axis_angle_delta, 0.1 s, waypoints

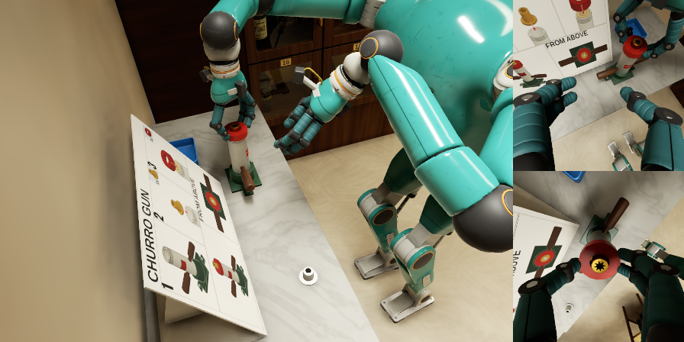R 558 -82 168, 0 -1 -100, -87 -49 1, 47, tips 0 -32 145, 12 33 146, -12 32 146. L 488 63 226, 57 -35 -74, -54 -84 -1, 59, tips 0 39 146, 12 -38 147, -12 -37 146. Base. Camera 733 627 711, -21 -69 -69, -93 37 -9

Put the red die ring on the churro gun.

right position: -0.1 -0.1 -0.2; rotation: 0.00 0.00 -1.00 12.0; gripper: 3.3; thumb: 0.0 3.0 -1.0; index: 0.0 -2.4 -0.6; middle: 0.0 -2.5 -0.7
left position: 0.0 0.0 0.0; thumb: 0.0 0.0 0.0; index: 0.0 0.0 -0.1; middle: 0.0 0.0 0.0
base: 0.0 0.0 0.0
